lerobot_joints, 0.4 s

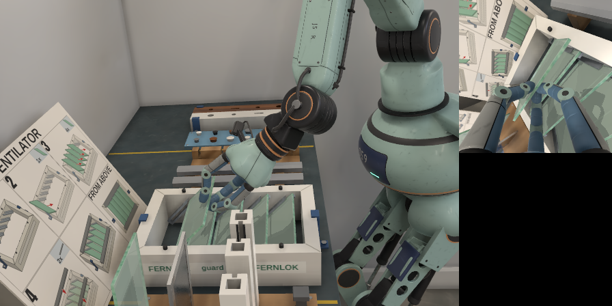R joints -41 34 109 -91 44 -44, 514 257 107, 70 -22 -67, -64 21 -74, 0, tips 0 -9 146, 5 6 146, -5 6 146. Torso joints 265. Base. Camera 617 1056 586, -17 -89 -43, -97 22 -8
{"j1.pos": -40.8, "j2.pos": 33.5, "j3.pos": 108.7, "j4.pos": -91.2, "j5.pos": 43.6, "j6.pos": -44.3, "grip.pos": 0, "thumb_x.pos": 0.0, "thumb_y.pos": -9.3, "thumb_z.pos": 146.5, "index_x.pos": 5.2, "index_y.pos": 5.5, "index_z.pos": 145.6, "middle_x.pos": -5.4, "middle_y.pos": 5.6, "middle_z.pos": 146.1, "t1.pos": 265.0, "forward.pos": 0.0, "left.pos": 0.0, "turn_left.pos": 0.0}

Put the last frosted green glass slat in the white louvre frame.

{"j1.pos": -40.0, "j2.pos": 34.7, "j3.pos": 108.0, "j4.pos": -92.4, "j5.pos": 43.1, "j6.pos": -43.6, "grip.pos": 17, "thumb_x.pos": 0.0, "thumb_y.pos": 15.5, "thumb_z.pos": 130.5, "index_x.pos": -20.6, "index_y.pos": -11.6, "index_z.pos": 123.6, "middle_x.pos": 17.6, "middle_y.pos": -12.4, "middle_z.pos": 126.1, "t1.pos": 265.0, "forward.pos": 0.2, "left.pos": 0.1, "turn_left.pos": 0.0}
